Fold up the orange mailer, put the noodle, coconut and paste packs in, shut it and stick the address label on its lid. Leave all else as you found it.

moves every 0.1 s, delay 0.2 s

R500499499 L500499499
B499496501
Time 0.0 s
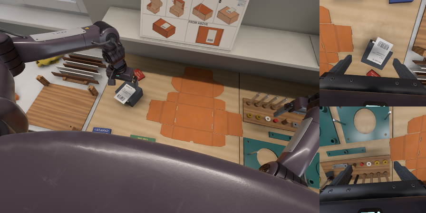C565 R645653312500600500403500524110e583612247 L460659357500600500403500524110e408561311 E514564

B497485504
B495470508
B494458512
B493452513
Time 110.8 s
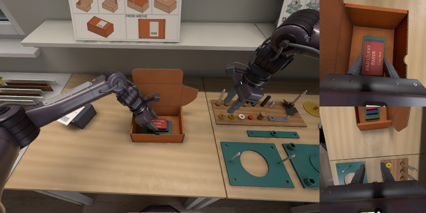C552 R567609338479598502502499600040e620532274 L499648344546589499499500400053e413577294 E500551

hold
hold
L499496499
L497486499
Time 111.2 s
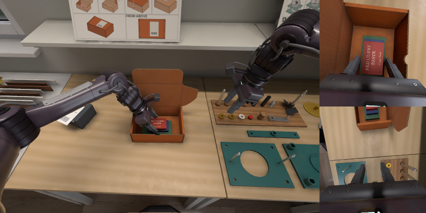C552 R567609338479598502502499600040e620532274 L499649344546589499499500400067e413577294 E500551

R498499499 L494474499500500501497
R493498502500501499500e493494508 L487460497500499502500
R486496507500502498500e485487515 L480451496500498504500e487468503
R475494515500504495500e474484526 L471451495500497507500e484452504
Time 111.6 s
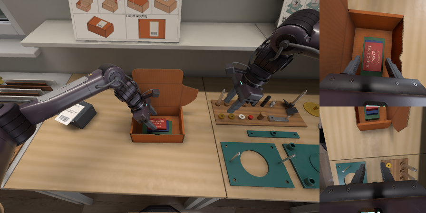C552 R566609338479598502502499600040e620532274 L497641343545590500500500400067e412574294 E500551

R465493522500506493500e462484535 L463454493499496510497e484444501
R459492526499507493500e452481537 L459457493498495511500e487443498
R458491526499507493500e445482535 L458459495499495513497e491443495
R460491525500507493500e442484530 L460461504499494515500e505444498
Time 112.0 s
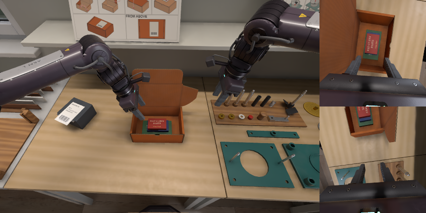C552 R554607347487599502509499600040e610525284 L484620342534594502505500400061e404556294 E500551

R463492523500507493500e441487525 L465465516498493516497e520448503
R473494518500505495500e453494517 L479477533498494515500e540455514
R484496511500503497500 L492490544499495513497e556465520
R495499505 L499496538500496510500e552477516
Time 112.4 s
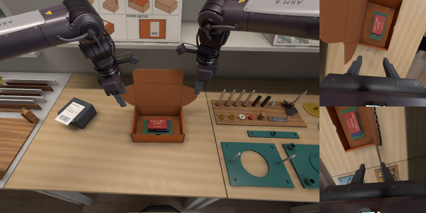C552 R538603358498600502520499598040e586518297 L468604346513599502515500401055e405532293 E500551

R500499500 L502498524500497506497e537488510
L501499510e520496506
R499498497 L499499501501500501497
hold
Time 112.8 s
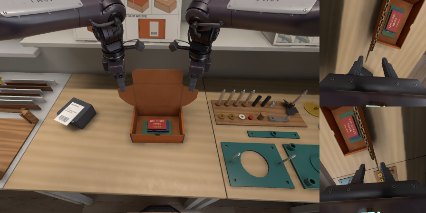C552 R535603359500600501522499598040e578517298 L466603360500600501520501402049e423520298 E500551

L500500499500500500497
hold
L501500499500500500497
hold
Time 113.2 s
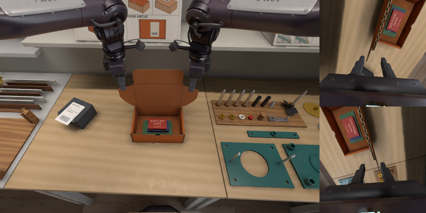C552 R535603360500600502521499598040e579517299 L467603361500600501520501402043e425520299 E500551

hold
R501499498 L500500497
R501499498 L501500497
R501499498
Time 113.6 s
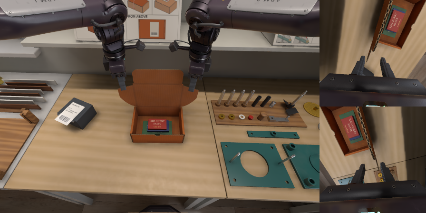C552 R535603360500600501521499598040e578517299 L466603361500600501520501402040e425520299 E500551

hold
hold
hold
R501510499499499500490 L500510500499503500490e508503503
R501520500498497499480 L500520501499505500480e511504505
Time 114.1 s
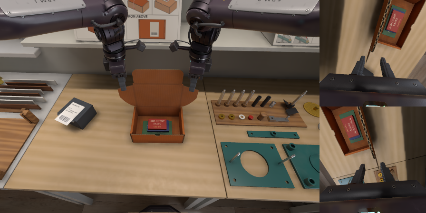C552 R535603359500600501521499598040e579517299 L467603360500600501520501402040e425520299 E500551

R500522501499496499500 L500521501499505500500e509506505
R500517501500496500470 L500516501499505500470
R501511498 L500510499500503500500
R501505498500499500476 L500506498501501500468
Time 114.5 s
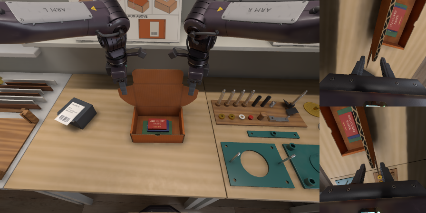C552 R535611360501600500517500599031e577520300 L467611361500600499514499401039e427521299 E500551

R500502497
hold
hold
R500502498500501500500 L500501498499498500500
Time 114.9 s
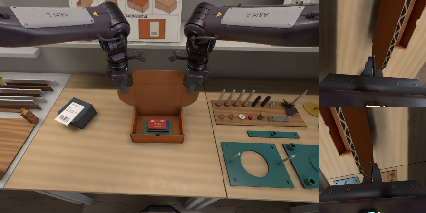C552 R535613360500600500515500599002e577522301 L467613361500600500512500401002e427522300 E500551

R499502496500507500500 L500501497499493500500
R499502494500513500500 L501501495500487500500
R498503492500520501500 L502501492500479500500
R497503490500526501500 L503502490500473500500
